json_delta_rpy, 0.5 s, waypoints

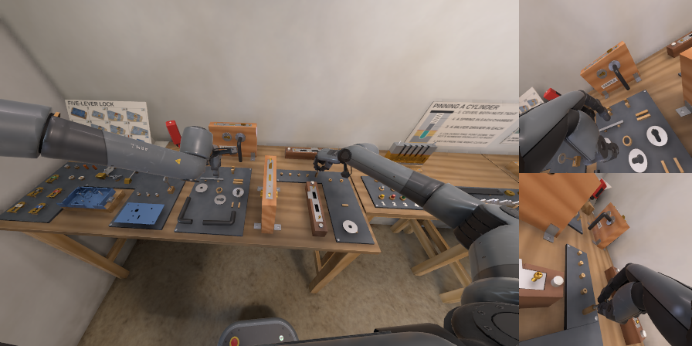R 692 -327 59, 27 -2 -96, 70 69 17, 0, tips 17 40 123, 24 54 125, 6 44 68, -13 41 61. L 608 120 164, 0 0 -100, -99 -12 0, 25, tips 17 -18 123, 26 -75 125, 6 -44 74, -13 -40 67. Base. Camera 131 -6 613, 70 -5 -71, -7 -100 0

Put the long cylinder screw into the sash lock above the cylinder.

{"right": {"position": {"x": -4.7, "y": 6.1, "z": 56.4}, "rotation": {"roll": 0.0, "pitch": -0.1, "yaw": 1.0}, "thumb": {"thumb_x": 1.9, "thumb_y": 4.5, "thumb_z": -1.0}, "index": {"index_x": -0.1, "index_y": -4.1, "index_z": -1.6}, "middle": {"middle_x": 0.0, "middle_y": -0.1, "middle_z": -0.2}, "ring": {"ring_x": 0.1, "ring_y": 0.5, "ring_z": -0.5}}, "left": {"position": {"x": 0.1, "y": 0.1, "z": -0.1}, "grip": 0.27, "thumb": {"thumb_x": 0.1, "thumb_y": -0.2, "thumb_z": 0.0}, "index": {"index_x": -0.1, "index_y": 0.1, "index_z": 0.0}, "middle": {"middle_x": 0.0, "middle_y": 0.0, "middle_z": 0.1}, "ring": {"ring_x": -0.1, "ring_y": 0.0, "ring_z": 0.1}}}
